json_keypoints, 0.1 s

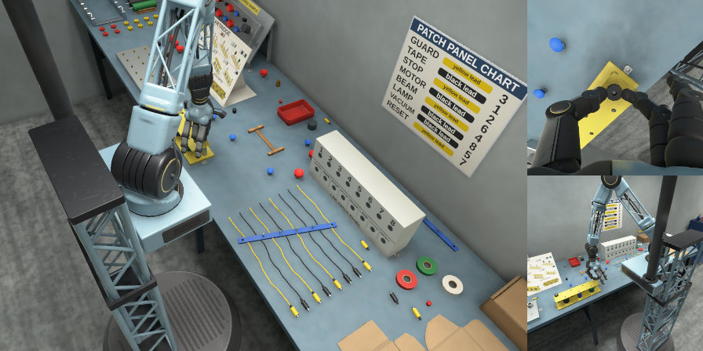R 391 342 119, 0 0 -100, -83 -55 0, 22, tips 0 -25 175, 30 95 177, 0 20 177, -30 95 176. Base. Camera -128 -698 1228, 41 51 -76, 82 -57 6
{"arm": {"points": [390.6, 342.5, 239.5, 408.4, 354.2, 119.5, 373.1, 330.6, 119.5], "thumb": [0.0, -25.4, 174.6], "index": [30.3, 94.7, 176.6], "middle": [0.0, 20.3, 177.1], "ring": [-30.3, 95.0, 176.2]}, "base": [0.0, 0.0, 0.000]}

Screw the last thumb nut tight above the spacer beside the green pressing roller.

{"arm": {"points": [391.4, 342.4, 230.3, 403.2, 349.8, 110.3, 380.1, 334.5, 110.3], "thumb": [0.0, -18.0, 172.6], "index": [30.3, 94.6, 176.7], "middle": [0.0, 7.8, 172.9], "ring": [-30.3, 94.6, 176.3]}, "base": [0.1, 0.0, 0.000]}
